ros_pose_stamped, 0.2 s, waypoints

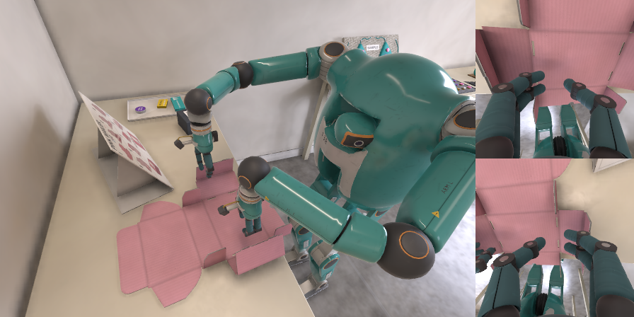R 529 -128 148, -3 9 -100, 0 -100 -9, 28, tips 0 -23 146, 12 22 147, -12 22 146. L 474 70 101, -5 -14 -99, 0 -99 14, 29, tips 0 23 146, 12 -23 147, -12 -22 147. Base. Camera 677 429 699, -32 -68 -66, -92 38 4
right_pose: {position: {x: 0.5292, y: -0.1283, z: 0.1477}, orientation: {x: -0.999, y: -0.003, z: 0.015, w: 0.047}}
right_gripper: {position: 0.0284}
right_thumb: {thumb_x: 0.0000, thumb_y: -0.0232, thumb_z: 0.1456}
right_index: {index_x: 0.0115, index_y: 0.0223, index_z: 0.1465}
right_middle: {middle_x: -0.0115, middle_y: 0.0224, middle_z: 0.1462}
left_pose: {position: {x: 0.4745, y: 0.0698, z: 0.1009}, orientation: {x: 0.997, y: -0.002, z: -0.024, w: 0.071}}
left_gripper: {position: 0.0286}
left_thumb: {thumb_x: 0.0000, thumb_y: 0.0228, thumb_z: 0.1456}
left_index: {index_x: 0.0115, index_y: -0.0235, index_z: 0.1465}
left_middle: {middle_x: -0.0115, middle_y: -0.0222, middle_z: 0.1466}
base: {forward: 0.0000, left: 0.0000, turn_left: 0.000}

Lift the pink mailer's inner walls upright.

right_pose: {position: {x: 0.5524, y: -0.1225, z: 0.1464}, orientation: {x: -0.999, y: -0.002, z: 0.018, w: 0.029}}
right_gripper: {position: 0.0270}
right_thumb: {thumb_x: 0.0000, thumb_y: -0.0224, thumb_z: 0.1456}
right_index: {index_x: 0.0115, index_y: 0.0217, index_z: 0.1465}
right_middle: {middle_x: -0.0115, middle_y: 0.0216, middle_z: 0.1462}
left_pose: {position: {x: 0.4746, y: 0.0653, z: 0.0632}, orientation: {x: 0.997, y: -0.002, z: -0.023, w: 0.072}}
left_gripper: {position: 0.0272}
left_thumb: {thumb_x: 0.0000, thumb_y: 0.0231, thumb_z: 0.1455}
left_index: {index_x: 0.0115, index_y: -0.0215, index_z: 0.1465}
left_middle: {middle_x: -0.0115, middle_y: -0.0219, middle_z: 0.1466}
base: {forward: 0.0000, left: -0.0001, turn_left: 0.000}
